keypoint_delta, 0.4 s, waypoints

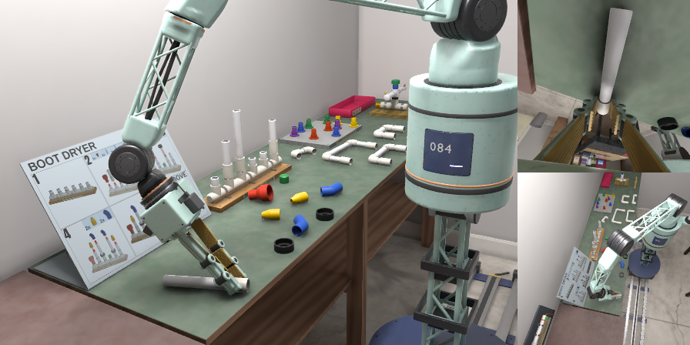R -93 618 1012, 59 80 -14, 23 1 97, 30. Base. Camera 650, -2 34 94, 100 6 0

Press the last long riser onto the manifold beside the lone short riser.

R510476523506500529492500472 B500500500
